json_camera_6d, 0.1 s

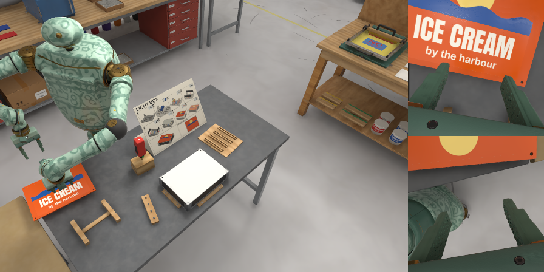R -838 82 1437, 9 80 60, -72 47 -52, 66. L -644 229 1325, -22 46 86, 80 -41 43, 66. Base. Camera 1305, 5 -68 -73
{"right": {"position": [-0.838, 0.082, 1.437], "rotation": [0.692, 0.385, -0.611, -0.717, 0.467, -0.517], "gripper": 0.066}, "left": {"position": [-0.644, 0.229, 1.325], "rotation": [-0.555, -0.783, 0.281, 0.802, -0.414, 0.430], "gripper": 0.066}, "base": [0.000, 0.000, 0.000]}

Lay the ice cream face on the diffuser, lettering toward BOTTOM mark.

{"right": {"position": [-0.789, 0.102, 1.422], "rotation": [0.635, 0.384, -0.671, -0.765, 0.437, -0.473], "gripper": 0.066}, "left": {"position": [-0.645, 0.228, 1.325], "rotation": [-0.557, -0.780, 0.286, 0.802, -0.414, 0.431], "gripper": 0.066}, "base": [0.000, 0.000, 0.000]}
